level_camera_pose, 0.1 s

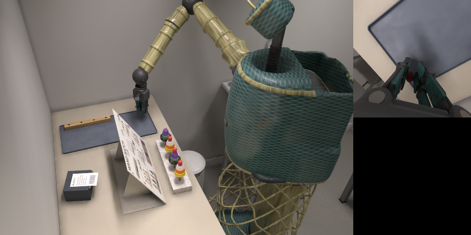R -187 1109 1489, -1 100 0, -87 -1 49, 18. Base. Camera 2058, 1 61 79, 100 -1 0
R453777622499600500413499549018 B500500500

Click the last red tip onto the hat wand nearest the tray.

R457770611500600500420500560000
